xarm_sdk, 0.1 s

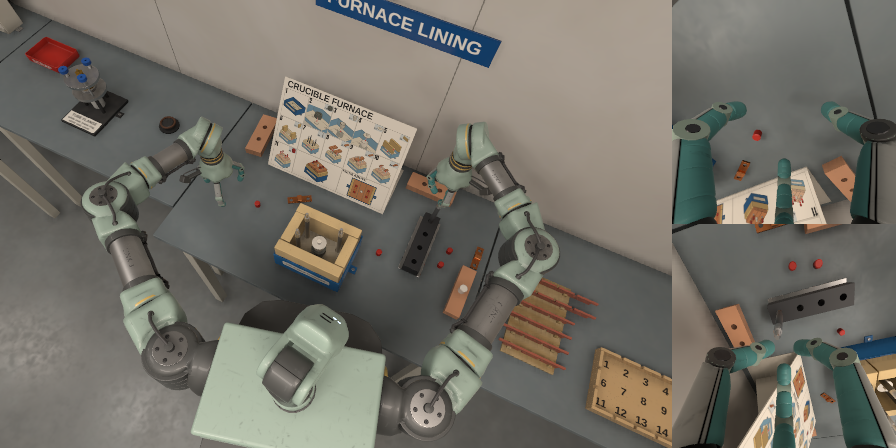R 613 -270 986, 0 1 -100, -52 85 1, 26, tips 0 -21 146, 18 11 147, -18 11 147. L 564 357 881, 1 0 -100, 25 97 0, 94, tips 0 55 147, 48 -28 147, -48 -27 147. Base. Camera -28 -37 1953, 45 3 -89, 19 -98 6
right.set_servo_cartesian([612.8, -269.8, 985.6, 179.4, 0.4, -148.8])
right.set_gripper_position(157)
right.move_thumb(0.0, -20.9, 146.2)
right.move_index(18.3, 10.7, 146.6)
right.move_middle(-18.5, 10.8, 146.7)
left.set_servo_cartesian([564.4, 356.7, 881.0, 179.9, 0.3, 165.6])
left.set_gripper_position(564)
left.move_thumb(0.0, 55.0, 147.0)
left.move_index(47.8, -27.8, 146.7)
left.move_middle(-48.0, -27.3, 146.8)
base.move(0.0, 0.0, 0.0)

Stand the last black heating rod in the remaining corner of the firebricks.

right.set_servo_cartesian([617.1, -283.2, 977.2, 180.1, 0.2, -149.4])
right.set_gripper_position(155)
right.move_thumb(0.0, -21.1, 146.3)
right.move_index(18.1, 10.7, 146.7)
right.move_middle(-18.4, 10.3, 146.8)
left.set_servo_cartesian([564.4, 356.8, 880.8, 179.9, 0.3, 165.5])
left.set_gripper_position(566)
left.move_thumb(0.0, 54.8, 146.9)
left.move_index(48.3, -28.0, 146.4)
left.move_middle(-48.4, -27.4, 146.8)
base.move(0.0, -0.1, 0.0)
